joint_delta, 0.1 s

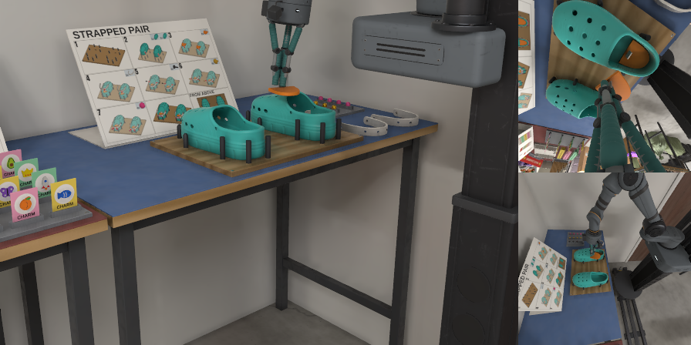R joints 6 7 40 118 14 26 -15, 552 -48 150, 4 13 -99, -38 -91 -14, 4. Torso joints 869. Base. Camera -588 1031 449, 71 -63 -32, -66 -75 0

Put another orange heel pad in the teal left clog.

R458462491528545484440496
